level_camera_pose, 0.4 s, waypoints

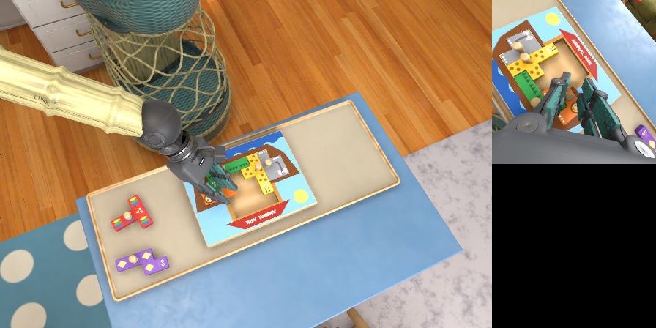R -26 782 267, 48 84 -25, -46 0 -89, 23. Camera 1694, 3 92 39, 100 -4 0
R493695317548584475454500411023

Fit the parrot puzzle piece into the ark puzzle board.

R474691312551584480463500407038
